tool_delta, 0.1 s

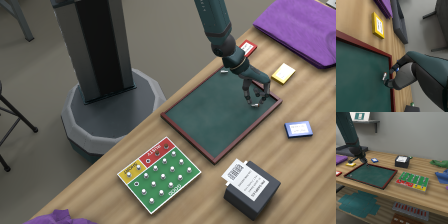R 280 1095 739, 4 90 -44, 100 -6 -3, 11, tips 15 28 124, 15 66 126, 6 43 74. Camera 1133, -1 84 54, 100 1 0

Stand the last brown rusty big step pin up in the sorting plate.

R498502498497522535498t500500499i500499500m500500500
